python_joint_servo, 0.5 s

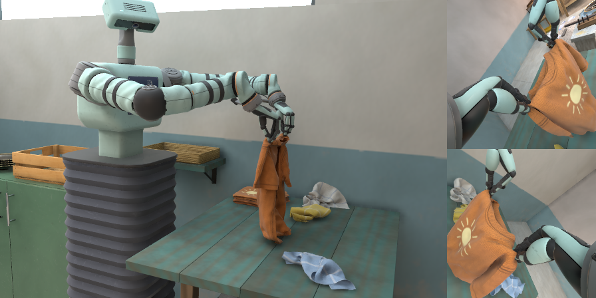R joints 73 36 -55 90 77 -79 59, 560 -17 1146, 8 4 -100, 86 50 9, 0, tips 11 38 104, 19 43 106, 3 37 104. L joints 73 60 -63 98 87 -62 45, 560 157 1147, 8 -5 -100, -86 50 -9, 0, tips 12 -35 105, 19 -43 106, 4 -33 103. Torso joints 377. Base. Camera 945 -1257 1324, -40 90 -16, 91 41 3
right.servo_j([1.275, 0.621, -0.967, 1.569, 1.344, -1.385, 1.038])
right.gripper.move(0.000)
right.move_thumb(0.011, 0.038, 0.104)
right.move_index(0.019, 0.043, 0.106)
right.move_middle(0.003, 0.037, 0.104)
left.servo_j([1.268, 1.047, -1.100, 1.702, 1.526, -1.086, 0.778])
left.gripper.move(0.000)
left.move_thumb(0.012, -0.035, 0.105)
left.move_index(0.019, -0.043, 0.106)
left.move_middle(0.004, -0.033, 0.103)
torso.move(0.377)
base.move(0.000, 0.000, 0.000)

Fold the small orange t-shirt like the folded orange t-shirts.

right.servo_j([1.258, 0.611, -0.969, 1.555, 1.332, -1.370, 1.025])
right.move_thumb(0.018, 0.074, 0.079)
right.move_index(0.014, 0.016, 0.089)
right.move_middle(0.005, 0.025, 0.096)
left.servo_j([1.241, 1.031, -1.089, 1.687, 1.510, -1.085, 0.769])
left.move_thumb(0.018, -0.077, 0.079)
left.move_index(0.013, -0.013, 0.088)
left.move_middle(0.005, -0.025, 0.097)
torso.move(0.398)
